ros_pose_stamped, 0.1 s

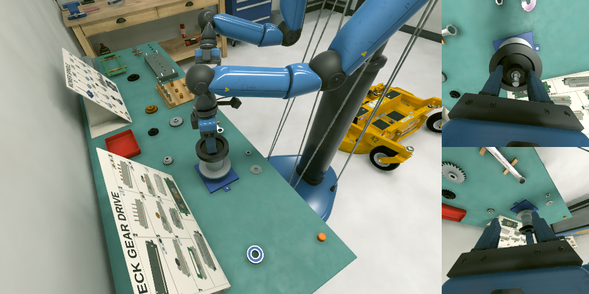R 416 -242 213, 33 47 -82, -82 57 0, 64. L 546 9 173, -1 0 -100, 41 91 0, 50. Base. Camera 722 446 673, -29 -60 -75, -86 50 -7
right_pose: {position: {x: 0.4161, y: -0.2422, z: 0.2133}, orientation: {x: -0.442, y: 0.846, z: 0.138, w: 0.265}}
right_gripper: {position: 0.0640}
left_pose: {position: {x: 0.5456, y: 0.0092, z: 0.1727}, orientation: {x: -0.208, y: -0.978, z: -0.001, w: 0.005}}
left_gripper: {position: 0.0497}
base: {forward: 0.0000, left: 0.0000, turn_left: 0.000}

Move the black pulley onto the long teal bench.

right_pose: {position: {x: 0.4155, y: -0.2419, z: 0.2137}, orientation: {x: -0.442, y: 0.846, z: 0.138, w: 0.265}}
left_pose: {position: {x: 0.5448, y: 0.0097, z: 0.1694}, orientation: {x: -0.208, y: -0.978, z: -0.001, w: 0.002}}
left_gripper: {position: 0.0097}
